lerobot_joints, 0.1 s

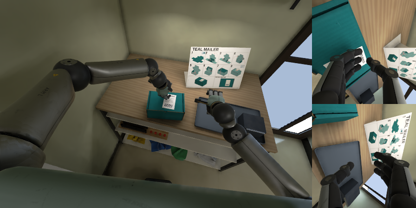R joints 5 37 -31 123 14 -72 40, 579 -244 1053, 75 -12 -65, 64 -11 76, 50, tips 0 -35 145, 23 33 146, 0 33 147, -23 33 146. L joints 77 15 -99 73 -47 -21 -68, 677 -10 983, 42 -23 -88, 77 -42 48, 10, tips 0 15 145, 23 -13 147, 0 -13 147, -23 -13 147. Torso joints 904. Base. Head 6 54. Camera 128 7 1620, 58 6 -82, 10 -99 0
{"right_j1.pos": 5.5, "right_j2.pos": 37.2, "right_j3.pos": -31.4, "right_j4.pos": 122.5, "right_j5.pos": 14.5, "right_j6.pos": -72.2, "right_j7.pos": 39.8, "right_grip.pos": 39, "right_thumb_x.pos": 0.0, "right_thumb_y.pos": -34.6, "right_thumb_z.pos": 145.0, "right_index_x.pos": 23.0, "right_index_y.pos": 33.0, "right_index_z.pos": 146.5, "right_middle_x.pos": 0.0, "right_middle_y.pos": 32.7, "right_middle_z.pos": 146.6, "right_ring_x.pos": -23.0, "right_ring_y.pos": 32.6, "right_ring_z.pos": 146.4, "left_j1.pos": 77.3, "left_j2.pos": 15.2, "left_j3.pos": -99.4, "left_j4.pos": 73.2, "left_j5.pos": -47.4, "left_j6.pos": -20.8, "left_j7.pos": -67.5, "left_grip.pos": 8, "left_thumb_x.pos": 0.0, "left_thumb_y.pos": 14.7, "left_thumb_z.pos": 144.9, "left_index_x.pos": 23.0, "left_index_y.pos": -13.0, "left_index_z.pos": 147.0, "left_middle_x.pos": 0.0, "left_middle_y.pos": -13.4, "left_middle_z.pos": 147.1, "left_ring_x.pos": -23.0, "left_ring_y.pos": -13.1, "left_ring_z.pos": 147.0, "t1.pos": 904.1, "forward.pos": 0.0, "left.pos": 0.0, "turn_left.pos": 0.0, "pan.pos": 5.8, "tilt.pos": 54.5}

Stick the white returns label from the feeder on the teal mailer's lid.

{"right_j1.pos": 5.6, "right_j2.pos": 37.2, "right_j3.pos": -31.5, "right_j4.pos": 122.4, "right_j5.pos": 14.5, "right_j6.pos": -72.2, "right_j7.pos": 39.8, "right_grip.pos": 40, "right_thumb_x.pos": 0.0, "right_thumb_y.pos": -34.9, "right_thumb_z.pos": 145.0, "right_index_x.pos": 23.0, "right_index_y.pos": 32.9, "right_index_z.pos": 146.4, "right_middle_x.pos": 0.0, "right_middle_y.pos": 32.8, "right_middle_z.pos": 146.6, "right_ring_x.pos": -23.0, "right_ring_y.pos": 32.6, "right_ring_z.pos": 146.3, "left_j1.pos": 75.4, "left_j2.pos": 10.5, "left_j3.pos": -97.4, "left_j4.pos": 69.1, "left_j5.pos": -51.2, "left_j6.pos": -27.4, "left_j7.pos": -56.8, "left_grip.pos": 8, "left_thumb_x.pos": 0.0, "left_thumb_y.pos": 14.7, "left_thumb_z.pos": 144.9, "left_index_x.pos": 23.0, "left_index_y.pos": -12.9, "left_index_z.pos": 147.0, "left_middle_x.pos": 0.0, "left_middle_y.pos": -13.5, "left_middle_z.pos": 146.6, "left_ring_x.pos": -23.0, "left_ring_y.pos": -13.2, "left_ring_z.pos": 147.3, "t1.pos": 904.1, "forward.pos": 0.1, "left.pos": 0.0, "turn_left.pos": 0.0, "pan.pos": 5.6, "tilt.pos": 54.4}
